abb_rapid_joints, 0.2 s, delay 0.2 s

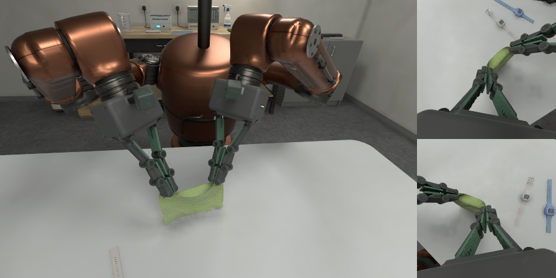R joints 105 51 -44 60 -92 94 -22, 828 -124 898, 25 34 -91, 81 -59 0, 2. L joints 110 38 -47 64 -102 93 8, 802 -21 897, 32 -27 -91, -64 -77 0, 2. Torso joints 100. Camera 1139 -77 1201, -84 9 -54, 9 100 1
T_ROB_R: MoveAbsJ [104.6,51.2,-43.6,59.6,-92.3,94.3,-21.8], vmax, fine, tool0;
T_ROB_R: g_MoveTo 1.8;
T_ROB_L: MoveAbsJ [110.4,38.4,-46.7,64.1,-101.7,93.0,7.9], vmax, fine, tool0;
T_ROB_L: g_MoveTo 2.0;
Set_torso [100.4];

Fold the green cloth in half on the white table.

T_ROB_R: MoveAbsJ [108.6,50.7,-43.8,56.4,-92.1,97.0,-21.7], vmax, fine, tool0;
T_ROB_R: g_MoveTo 5.0;
T_ROB_L: MoveAbsJ [113.7,38.1,-45.8,58.8,-99.8,94.7,1.3], vmax, fine, tool0;
T_ROB_L: g_MoveTo 5.4;
